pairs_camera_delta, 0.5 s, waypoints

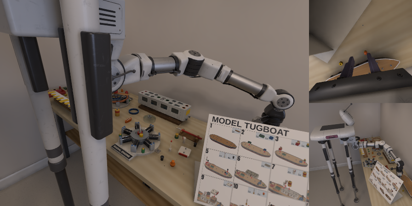R 454 189 650, -9 91 40, -61 -37 70, 38. Base. Camera 501, 8 -91 -41

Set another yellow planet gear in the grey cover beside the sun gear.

position x=+0 y=-1 z=-1 rotation rx=+0.0 ry=+0.0 rz=-0.1 | base forward=+11 left=-72 turn_left=-0.1
